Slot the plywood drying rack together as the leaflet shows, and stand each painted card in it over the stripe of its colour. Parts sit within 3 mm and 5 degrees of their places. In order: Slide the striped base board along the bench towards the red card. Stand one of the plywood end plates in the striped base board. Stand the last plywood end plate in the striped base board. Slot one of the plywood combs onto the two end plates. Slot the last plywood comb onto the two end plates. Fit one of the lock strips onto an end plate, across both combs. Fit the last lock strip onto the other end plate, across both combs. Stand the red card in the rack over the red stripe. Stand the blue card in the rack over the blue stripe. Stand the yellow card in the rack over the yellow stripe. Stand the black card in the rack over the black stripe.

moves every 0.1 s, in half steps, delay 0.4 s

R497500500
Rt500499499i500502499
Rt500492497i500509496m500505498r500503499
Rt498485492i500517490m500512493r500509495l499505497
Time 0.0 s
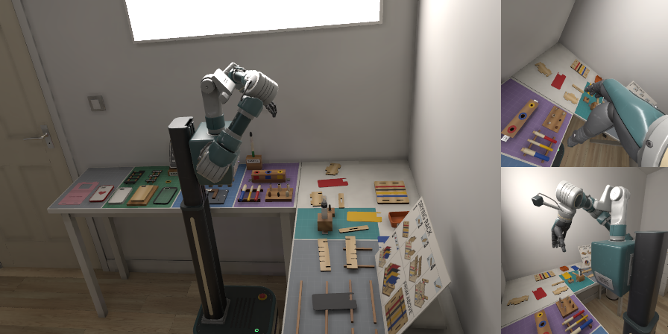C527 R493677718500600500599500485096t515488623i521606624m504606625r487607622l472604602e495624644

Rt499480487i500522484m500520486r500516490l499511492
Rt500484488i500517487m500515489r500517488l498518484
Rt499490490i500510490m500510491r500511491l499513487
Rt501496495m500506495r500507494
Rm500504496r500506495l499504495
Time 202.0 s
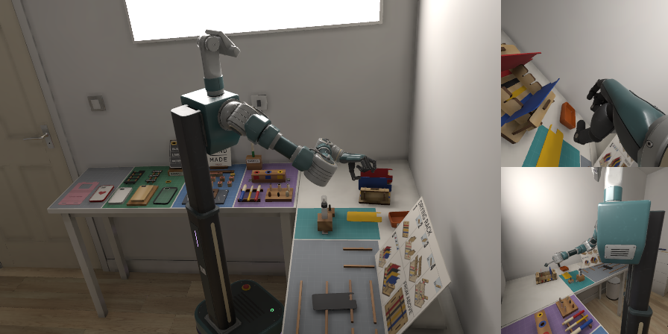C527 R598742667536582456588455487030t515516607i516579608m507543574r490540566l478539559e542695611

R510520463527562506500e515486514
R510528460526562505500e520476508
R509542459523560502500e509494511
R509552459520560499500e496516516
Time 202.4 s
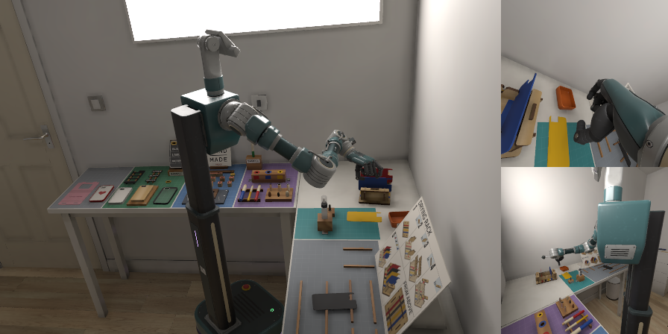C527 R599742659513593464575467442030t515516607i516579608m507543574r490540566l478539559e541698614

R507564460518560495500e492526523
R507570463515560492500
R506574462515560490500
R504572463517556488500
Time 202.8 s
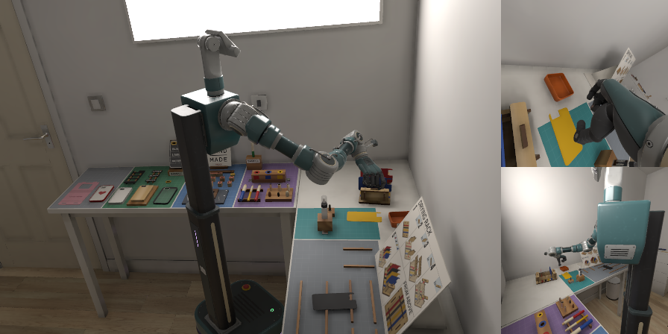C527 R601750651498598479543482411030t515516607i516579608m507543574r490540566l478539559e543696616

R503566470514542491500
R501556482510526495500
R498532493506512497500
R499510499
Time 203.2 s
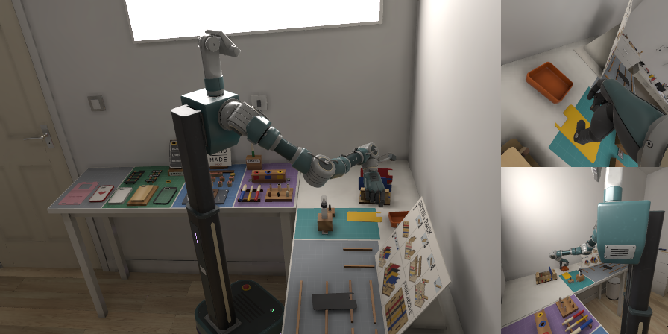C527 R603765643498600492501492400030t515516607i516579608m507543574r490540566l478539559e541702621

hold
hold
hold
hold
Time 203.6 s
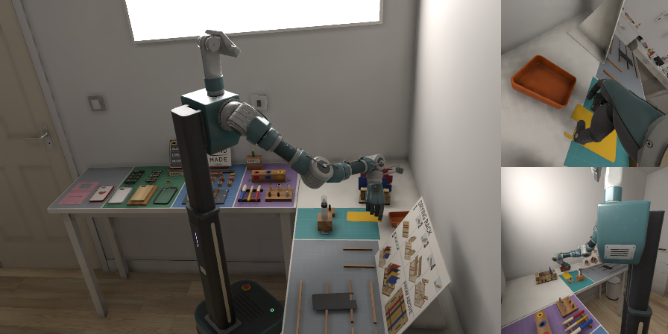C527 R604775640500600498483498401030t515516607i516579608m507543574r490540566l478539559e539705624

hold
R494508500
R493520502501498501500
R493528502
R493526502500498503500
R493520502
R496512502500498500500
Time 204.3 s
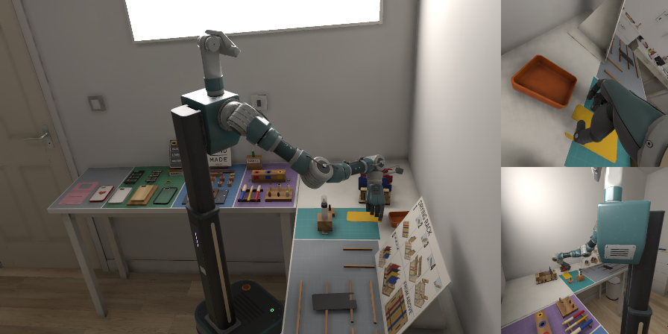C527 R604776640500600498484498401030t515516607i516579608m507543574r490540566l478539559e539705624

hold
hold
R496504499t501501499i501497500
R494504500t501504499i501495500
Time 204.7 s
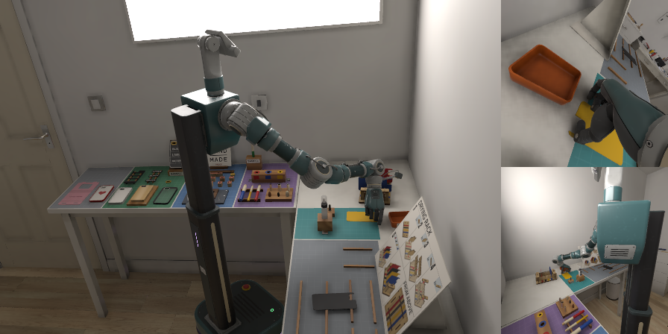C527 R603780640499600498485498401030t515516607i516579608m507543574r490540566l478539559e539707627

hold
Rt501505500i500495501
Ri500496501
Ri500496501
Rt500502500i500496501
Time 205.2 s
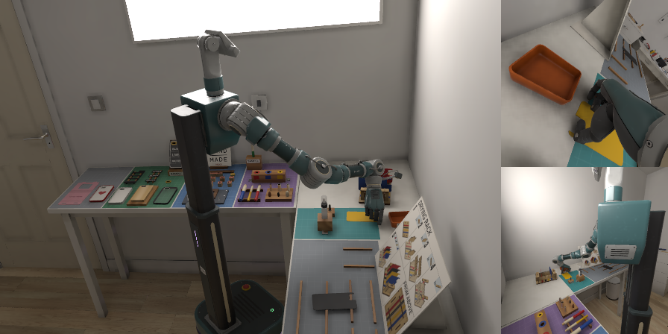C527 R603780640499600499486498401028t516517607i516577607m507543574r490540566l478539559e539707626

Ri500495501
Rt500502500
R496502502t500502499i500497499
R496500502t500508497i501493497m500500498r500500497l501501498
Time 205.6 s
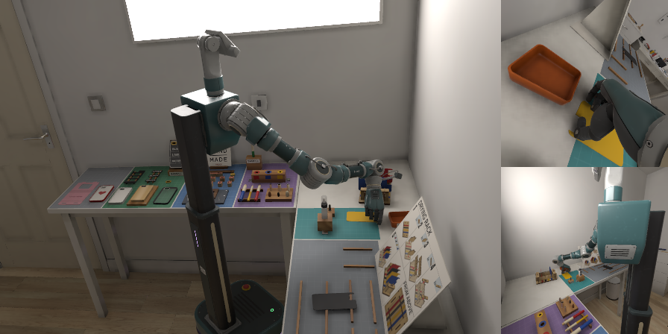C527 R603780640499600498486498401021t517522606i517572607m507543574r490540566l478539559e539707626

Rt501514495i502488494m500500497
R496496502t501515495i502486494m500500497r500500497l501501497
R496492502t501516495i503485494m500500497r500500497
R497484500m500500497l501500498
R496474499m500500497r500500497l500500498
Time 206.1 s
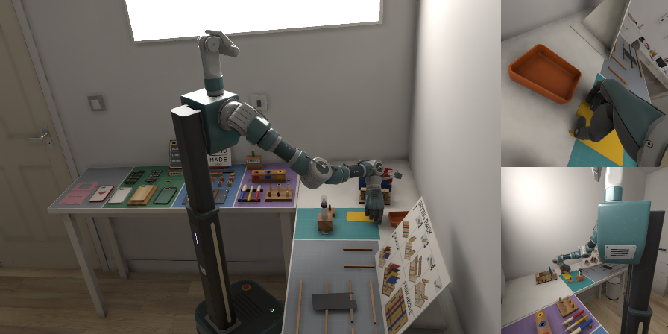C527 R603780640499600498486498401020t517522606i517571607m507543573r490541565l479539558e539707626

R496470499m500500497l500500498
R497470500t501516494m500500497r500501497l500500498
R497480500
Rm500500497r500501497l500501498
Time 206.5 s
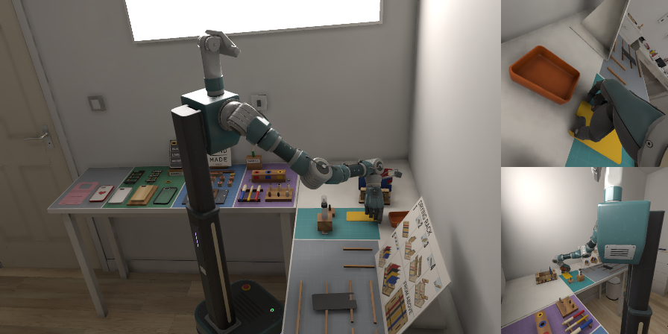C527 R603779640499600499486498401019t517522607i518570607m507543569r490540562l479540555e538707626

R497498500
hold
R499496501m500501499r500501499l500501499
R499480501
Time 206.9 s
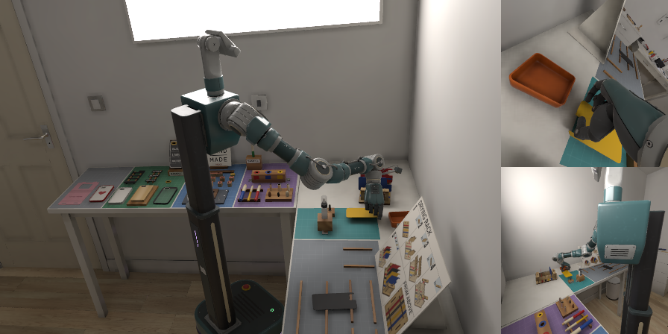C527 R602774640499600499486498401019t517522607i518570607m507543566r490541559l479540553e539706623

R500460506501498499500e507484484
R502434521508486488500
R503416538513474480500
R503406552517464470500
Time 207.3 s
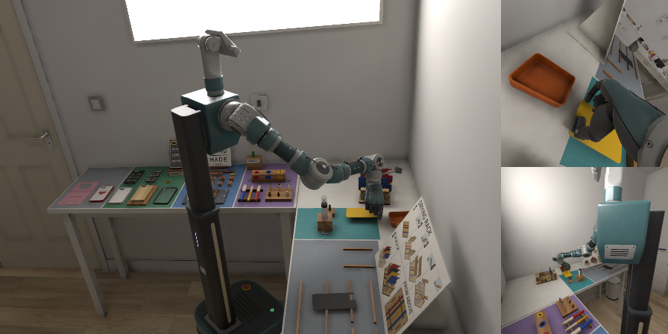C527 R603774640499600499486498401020t517522607i518570607m507544564r490542557l478542551e539706623

R503406561519460463500
R506412569513456463500
R509420575506454467500e505478480
R514440584496450477500e516482507
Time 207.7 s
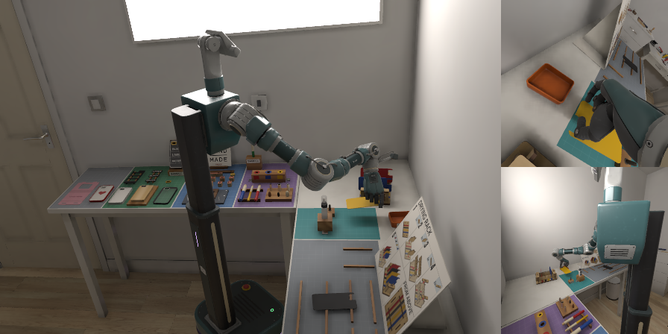C527 R604760646508600506498506400020t517522607i518570607m507544563r490542556l478542551e539703616

R516460591487444485500e522488526
R519480603477440495500
R522492608472436504500
R522502614468432514500
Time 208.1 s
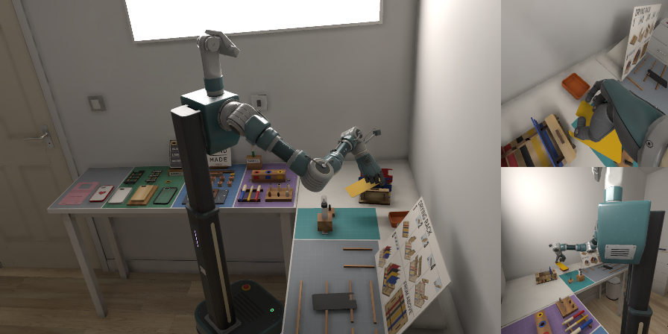C527 R607743661528594519531510406020t517522607i518570607m507544563r490542556l478542551e538699608

R522512614464432521500
R523520612467430527500t502516494i501486495m500501499r500501499
R520528607471432528500
R514534579484448518500
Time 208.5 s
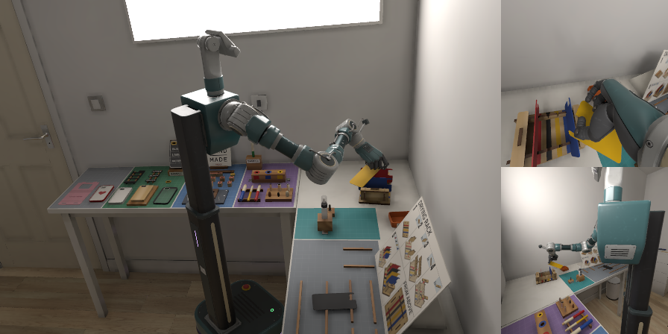C527 R612740682521597514569496428020t517522607i518570607m507544563r490542556l478542551e543697618

R506538549493468507500
R501526520500486500500
R497510506
hold
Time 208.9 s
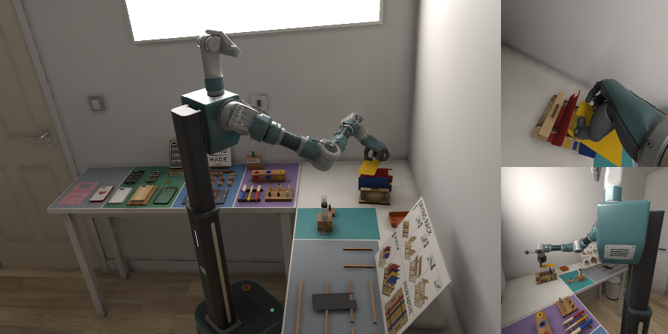C527 R616744704499600496595499469020t518522607i517570608m507545562r490543556l478542551e549695638

hold
R497498500500500500500
hold
hold
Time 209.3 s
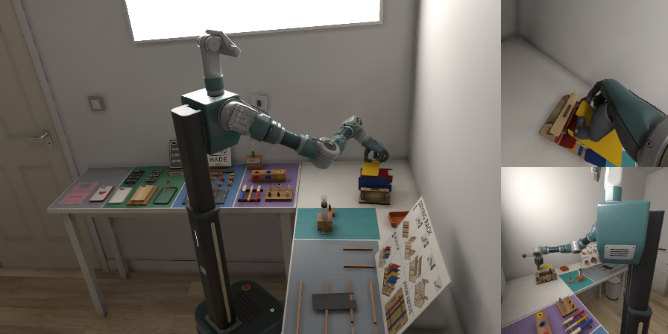C527 R617749708499600495598500478020t518522607i517570608m507545562r490543556l478542551e549695644

R496504499500498500500
R496510499e500498497
R497516497503496500500e500500494
R499516499504496498500
R496514499
R496508502500498500500
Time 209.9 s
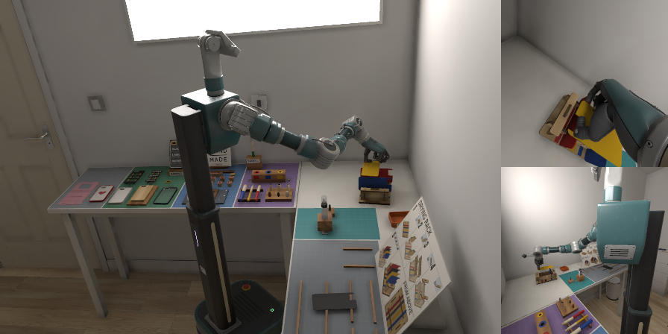C527 R617750708499600495598500479020t518522607i517570608m507545562r490543556l478542551e549695643

R497502500
hold
hold
Rt500508497i501492497
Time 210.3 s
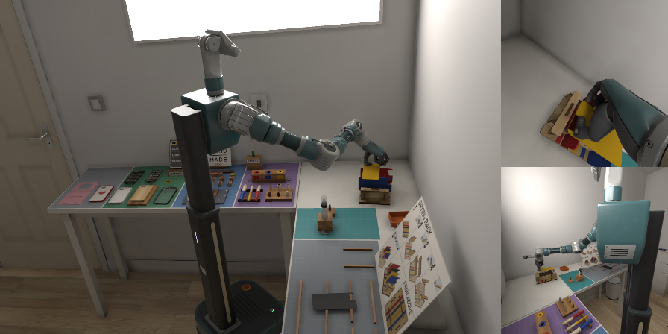C527 R617753707499600497598500481020t518522607i517570608m507545562r490543556l478542551e549696642

Rt501500500i500499500
Rt500499500i500501500
Rt500498500i500502500
Rt499497500i499503500
Rt498493501i499507500m500499505r500499502l500500502
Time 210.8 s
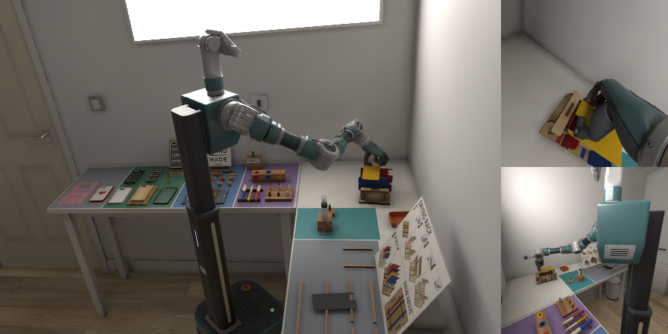C527 R617753707499600497598501481020t518522607i517570608m507545562r490543556l478542551e549696642

Rt498495500i499507499m500499506r500498506l501498505
Rm500500506r500499504l500499503
Rm500500506r500497504l501498505
Rm500500505r500498504
